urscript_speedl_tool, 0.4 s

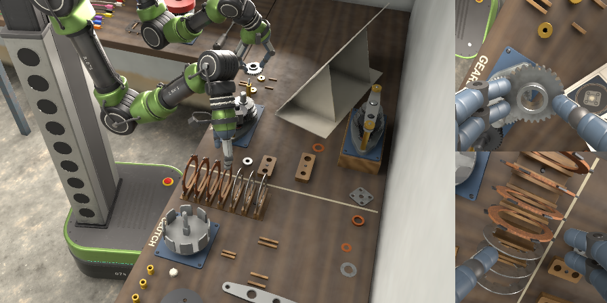R -17 882 836, 0 100 -1, -18 1 98, 61, tips 0 -40 145, 12 38 146, -12 38 146. L 71 882 1217, -3 100 0, 99 3 17, 37, tips 0 28 143, 12 -27 146, -12 -26 146. Base. Camera 1863, -1 72 69, 100 1 0

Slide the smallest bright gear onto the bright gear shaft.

speedl(in_tool([0.000, -0.001, 0.000, 0.00, 0.00, 0.00]), a=5) # right
rq_move(132) # right
set_thumb([0.000, 0.000, 0.000]) # right
set_index([0.000, 0.000, 0.000]) # right
set_middle([0.000, 0.000, 0.000]) # right
speedl(in_tool([-0.128, -0.070, 0.034, -0.01, 0.03, 0.48]), a=5) # left
rq_move(209) # left
set_thumb([0.000, 0.000, 0.000]) # left
set_index([0.000, 0.000, 0.000]) # left
set_middle([0.000, 0.000, 0.000]) # left
set_base([0.000, 0.000, 0.000])
